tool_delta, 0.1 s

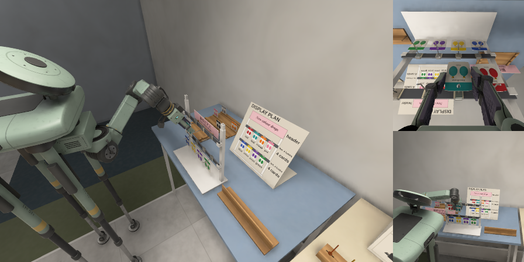R -72 495 699, 48 83 27, -49 0 87, 51. Base. Camera 747, -4 60 80, 100 7 0

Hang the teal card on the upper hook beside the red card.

R496500504500500500494 B500500500
